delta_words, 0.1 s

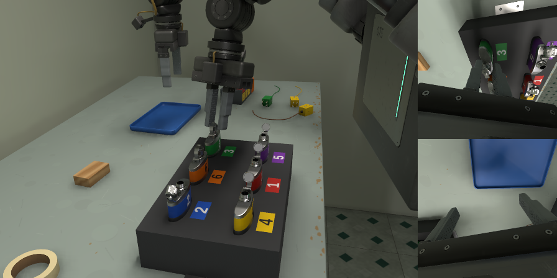R -104 242 926, 0 100 0, 13 0 99, 110. L 5 268 660, -16 97 -20, 80 0 -60, 20. Camera 396, -2 42 91, 100 4 0

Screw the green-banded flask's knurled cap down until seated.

R right 0 L left 5 down 1 away 1 ccw 32
